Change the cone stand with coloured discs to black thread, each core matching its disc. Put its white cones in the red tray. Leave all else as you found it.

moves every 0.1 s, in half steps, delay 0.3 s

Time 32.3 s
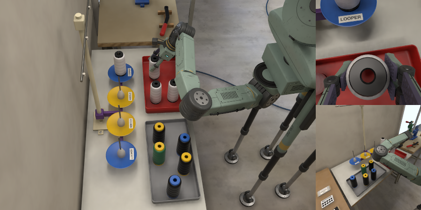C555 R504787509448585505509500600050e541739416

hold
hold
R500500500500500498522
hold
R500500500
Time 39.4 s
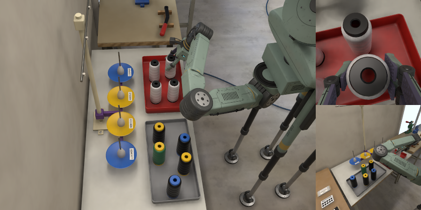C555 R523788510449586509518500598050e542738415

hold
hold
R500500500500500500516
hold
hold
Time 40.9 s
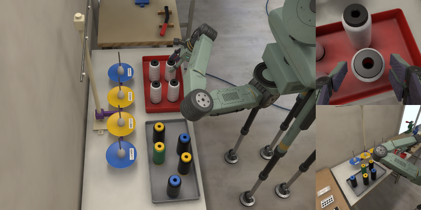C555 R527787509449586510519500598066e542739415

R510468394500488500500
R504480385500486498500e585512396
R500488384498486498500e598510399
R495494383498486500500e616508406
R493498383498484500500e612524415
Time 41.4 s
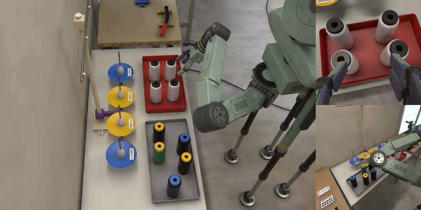C555 R535771489449585507511499599066e553736400

R493500383500484498500e618528426
R494502385500484498500e619528440
R493502383498484500500
R494504385498484500500
R493508383500484500500e604544471
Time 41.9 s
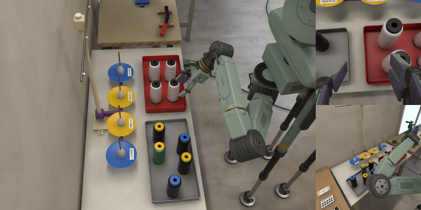C555 R534770458449586499498499600066e582741376

R497508382500484500500e614530480
R500508388498488500500e598534489
R501510390498490500500
R501510404498490500500
R504506428
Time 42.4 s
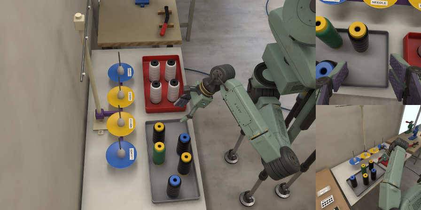C555 R533771427449586492484499599066e612753366

R502504457498496500500
R501502484
hold
hold
hold
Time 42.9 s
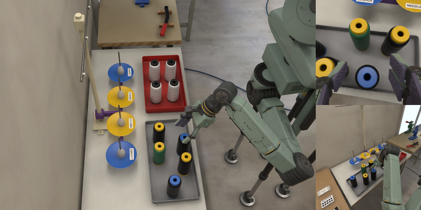C555 R534773408449586489479500598066e627763365

R500516500
R504536501
R504558501
R502570502
R500566500
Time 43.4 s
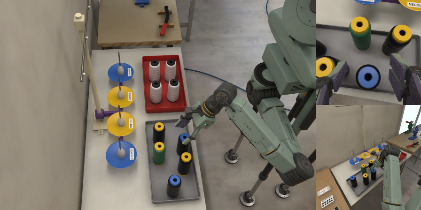C555 R534774408449585489479500598066e628763365

R500554500
R500538500
R500522500
R502510500
R502504500
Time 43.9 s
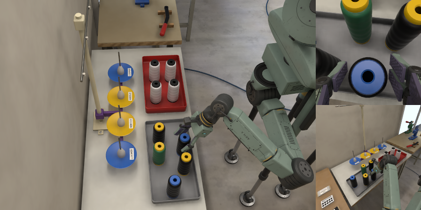C555 R534791408449585489478500598066e632774366

hold
hold
R500500500500500500460
R500500500500500500460
R500500500500500500460
R500500500500500500460
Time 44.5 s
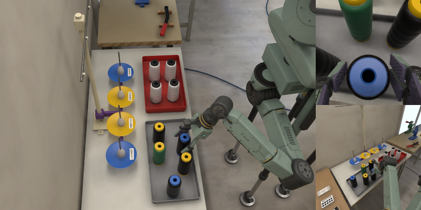C555 R534793408449585489478500598066e633776366

R500500500500500500460
R500500500500500500490
R500500500500500500490
R500500500500500500490
R500488500
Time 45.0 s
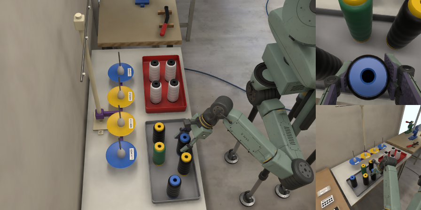C555 R534793408449585489478500598049e633776366

R500468500
R498442500
R494416499
R485402497500502500500
R472400493500504500500
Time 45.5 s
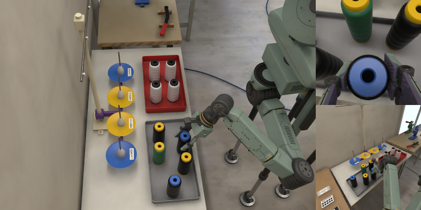C555 R534789408449585489479500598049e632774366

R458404492500504500500
R449412488500504500500
R440418485500504502500e440448508
R432422485500506502500e437452510
R424428484498506502500e434452515
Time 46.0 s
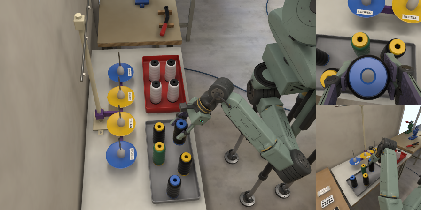C555 R527764406450586490481500598049e623757365

R419436481498506502500e434460517
R415442480498506502500
R410448479498506502500
R406458480498506502500
R404466478
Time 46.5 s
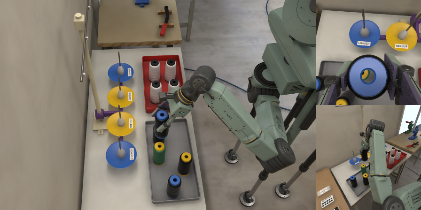C555 R508744402449586494487499599049e605744368

R402474477498504502500
R406484478498504502500
R417492482
R440500485498502502500
R464502491
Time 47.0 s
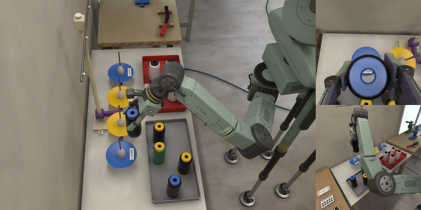C555 R482735396449586496492500600049e586735376

hold
R498502498
hold
hold
hold
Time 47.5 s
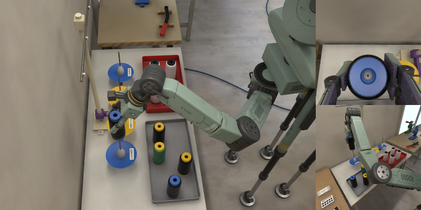C555 R471734394448586497493500600049e576733382

R500516500
R500536500
R502562500
R502580500
R500590500e513560473
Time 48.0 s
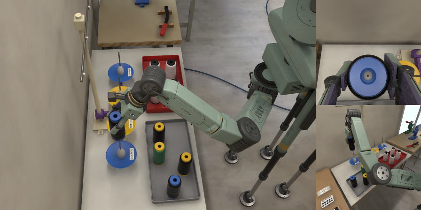C555 R471737394448586496493500600049e576734382

R500594500
R500586500
R502572500
R502560502
R500548500
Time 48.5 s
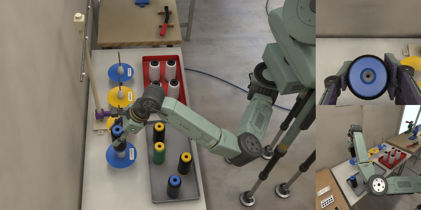C555 R471759394448585496493500600049e580747375

R500534500
R500520500
R500510500
hold
hold
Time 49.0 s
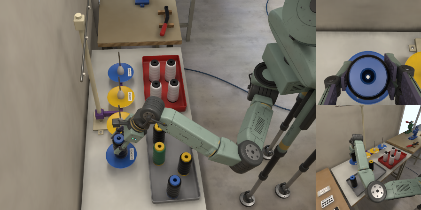C555 R471772394448586496493500600049e583755372

R500502500500500500523
hold
hold
hold
hold
hold
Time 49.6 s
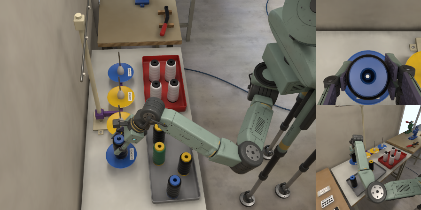C555 R471774394448585496493500600053e583756372

R506492501
R518478500
R543472500
R575474499
R595482498500496500500
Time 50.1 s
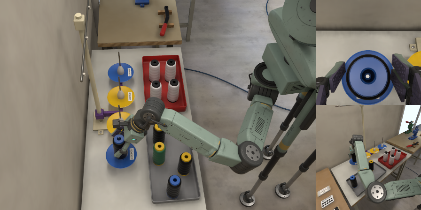C555 R472773394448586497493500600072e583756372

R607492493502490498500
R609502493502486498500
R610506490500482498500e589514485
R608510487502480498500e587520489
R606516481502480498500
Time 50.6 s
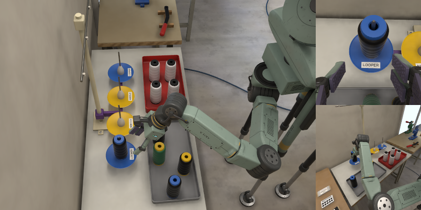C555 R492767393448585494490500599072e599755367

R606520477502482498500
R601520476500484498500
R584518479502488498500
R564512485502490498500
R535506493
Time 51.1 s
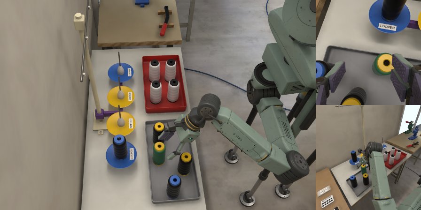C555 R521770389450585486473500596072e624760365

R516502497
hold
R500500500500500500500
hold
R500508500
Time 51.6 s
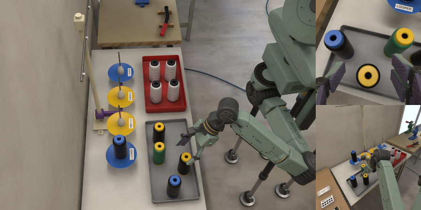C555 R535773386451586483466500594072e638764366

R500526500
R500548500
R500566500
R500570500
R500560500
R500544500
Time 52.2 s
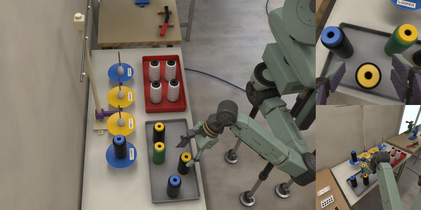C555 R535777386451586483466500594072e639767367

R500530502
R500516500
hold
hold
R500500500
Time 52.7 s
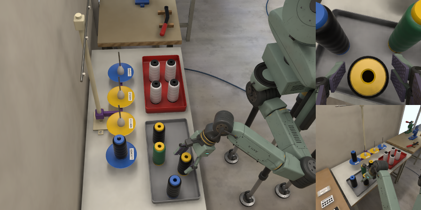C555 R535793386451586483466500594072e642776368

hold
R500500500500500500460
R500500500500500500460
R500500500500500500460
R500500500500500500460
R500500500500500500460
R500500500500500500460
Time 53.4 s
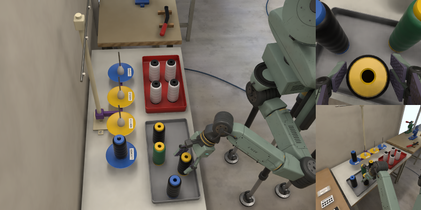C555 R535793386451586483466500594064e642777368

R500500500500500500490
R500500500500500500490
R500500500500500500490
hold
R500488500
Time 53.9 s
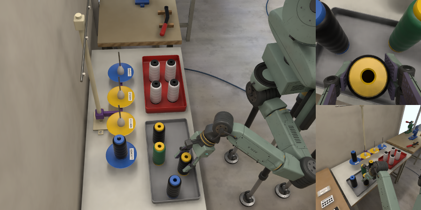C555 R535793386451586483466500594050e642777368

R500468500
R501442504
R498416513
R493404526500502500500
R485406540500504500500
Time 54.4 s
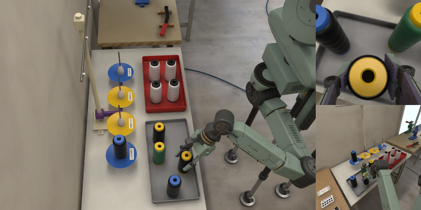C555 R535789386451586483466500594050e642775368

R473412550500506500500
R462418554500508500500
R450426555500510500500
R441432554500510502500e416442508
R433438552500510502500
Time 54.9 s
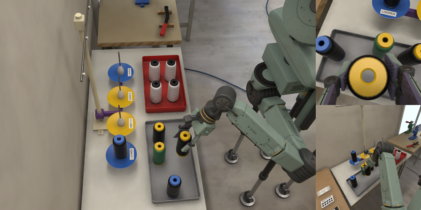C555 R532767394451586484469500595050e631757366

R428444549500510502500
R422448550498510502500
R418454549498512502500
R413458546500512500500
R410462542500510502500
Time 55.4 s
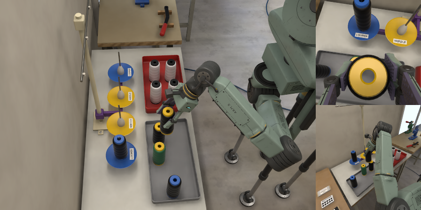C555 R513748409450586489478500598050e609741369

R408464541500510502500
R406468541498510502500
R407476537498508502500
R407482535500506502500
R422490528500504502500
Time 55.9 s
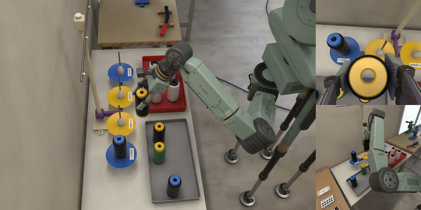C555 R490737421450586494488500599050e587730378

R445500519
R465506511499502504500
hold
hold
hold
